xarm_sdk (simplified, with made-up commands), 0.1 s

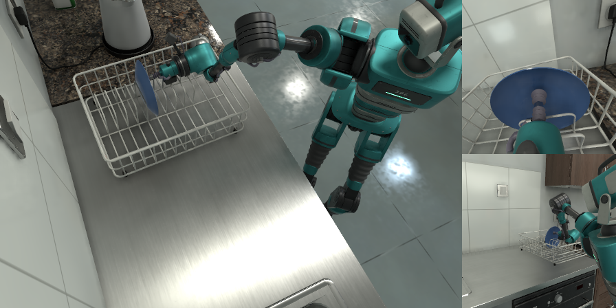R 276 -675 139, 74 -67 -9, -67 -74 0, 40. Camera 856 -259 906, -50 -12 -86, -35 94 7
arm.set_servo_cartesian([275.6, -675.2, 139.5, -177.4, -84.7, -44.9])
arm.set_gripper_position(850)

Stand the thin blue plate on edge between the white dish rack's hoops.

arm.set_servo_cartesian([263.2, -663.6, 161.2, -180.3, -80.5, -41.7])
